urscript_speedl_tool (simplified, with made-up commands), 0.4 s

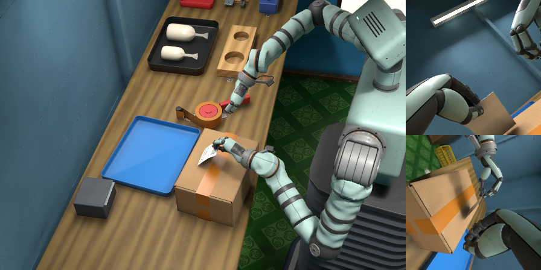R 22 1344 1358, -43 89 18, -41 -1 -91, 0, tips 13 34 104, 18 46 105, 3 47 105. L -20 1354 1196, -60 62 50, 61 76 -22, 0, tips 13 -35 103, 18 -43 104, 4 -43 104. Base. Camera 1585, -4 73 68, 100 5 0

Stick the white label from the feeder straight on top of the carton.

right: speedl(in_tool([0.002, 0.085, 0.061, 0.00, 0.00, 0.00]), a=5)
right: rq_move(243)
right: set_thumb([-0.001, -0.019, 0.007])
right: set_index([0.000, 0.013, 0.006])
right: set_middle([0.000, 0.005, 0.002])
left: speedl(in_tool([-0.002, 0.084, 0.005, -0.01, 0.00, 0.03]), a=5)
left: rq_move(255)
left: set_thumb([0.000, 0.000, 0.000])
left: set_index([0.000, 0.000, 0.000])
left: set_middle([0.000, 0.000, 0.000])
set_base([0.000, 0.000, 0.000])
